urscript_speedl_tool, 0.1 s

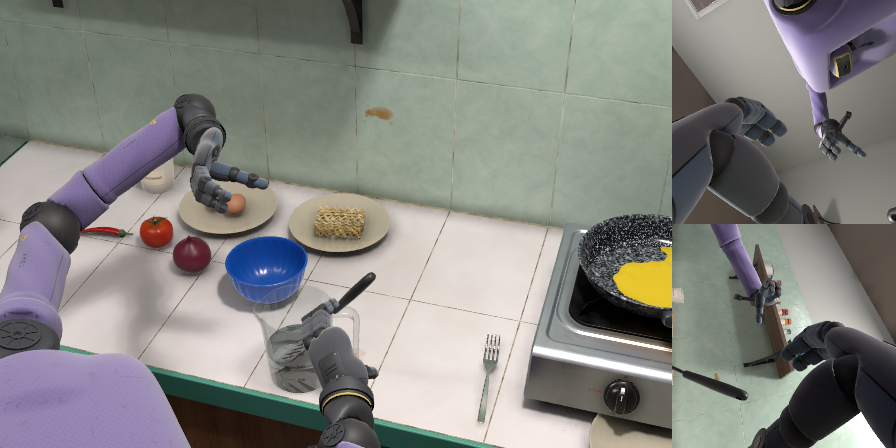R -10 889 996, 38 38 85, -55 -64 53, 83, tips 16 -11 104, 26 92 107, 7 92 107. L -163 815 1249, 80 23 -55, 49 27 83, 83, tips 16 11 104, 26 -92 107, 7 -92 107. Camera 1181, -2 57 82, 100 3 0

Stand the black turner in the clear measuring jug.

halt
